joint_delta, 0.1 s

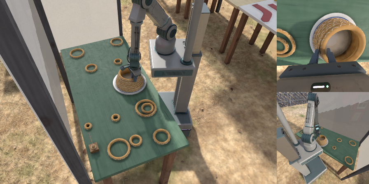R joints -40 33 5 140 -41 13 57, 296 205 109, 4 -10 -99, 46 -88 10, 27. Torso joints 583. Base. Camera 293 1309 1207, -2 -66 -75, -100 3 0

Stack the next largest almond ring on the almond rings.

R520480522503512519486500 B500500500
